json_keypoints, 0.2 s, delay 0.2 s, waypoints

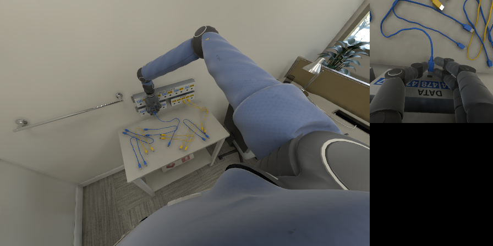R 907 -142 138, 1 2 -100, -3 100 2, 10, tips 0 -18 176, 15 15 178, -15 14 177. Base. Head -27 51. Camera 127 -39 910, 56 -28 -78, -45 -89 0
{"arm": {"points": [905.4, -144.7, 258.4, 907.5, -157.1, 138.1, 906.7, -127.4, 138.7], "thumb": [0.0, -17.7, 176.1], "index": [15.2, 14.7, 177.5], "middle": [-15.2, 14.3, 177.5]}, "base": [0.0, 0.0, 0.000], "head": [-0.470, 0.889]}

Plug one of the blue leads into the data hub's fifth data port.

{"arm": {"points": [907.7, -145.7, 258.1, 908.9, -153.1, 138.0, 908.4, -133.1, 138.4], "thumb": [0.0, -6.6, 172.0], "index": [15.2, 4.7, 173.5], "middle": [-15.2, 7.2, 174.6]}}
